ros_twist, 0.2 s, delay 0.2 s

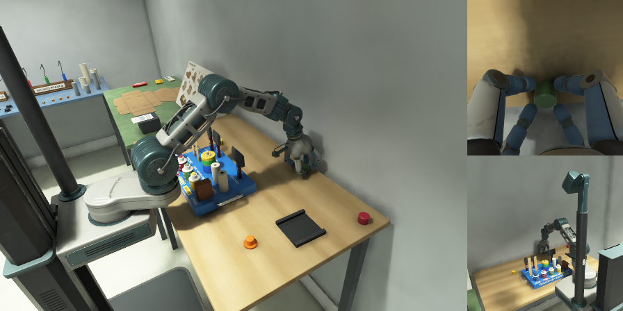R 765 -72 24, 30 -3 -95, 74 63 22, 44, tips 0 -31 157, 31 0 157, 0 32 157, -31 0 157. Base. Camera 132 -776 676, 35 77 -53, 88 -46 -8

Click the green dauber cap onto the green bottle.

twist: {linear: {x: 0.000, y: 0.000, z: 0.000}, angular: {x: 0.00, y: 0.00, z: 0.00}}
gripper: {position: 0.013}
thumb: {thumb_x: 0.000, thumb_y: 0.030, thumb_z: -0.027}
index: {index_x: -0.062, index_y: 0.000, index_z: -0.044}
middle: {middle_x: 0.000, middle_y: -0.064, middle_z: -0.046}
ring: {ring_x: 0.062, ring_y: 0.000, ring_z: -0.045}
cmd_vel: {linear: {x: 0.000, y: 0.000}, angular: {z: 0.00}}
